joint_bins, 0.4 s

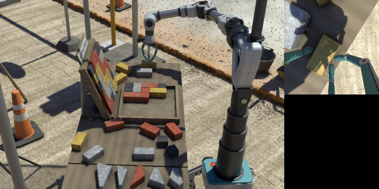R joints 70 78 -82 71 -90 77 -91, 481 -591 888, 0 0 -100, -11 -99 0, 51, tips 0 -64 199, 13 8 199, -14 8 199. Torso joints 407. Base. Camera 646 1798 2288, -4 -82 -58, -100 5 0

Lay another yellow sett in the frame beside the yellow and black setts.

128 128 128 128 128 128 128 40 128 144 128 118 121 126 138 122 126 128 128 128 128
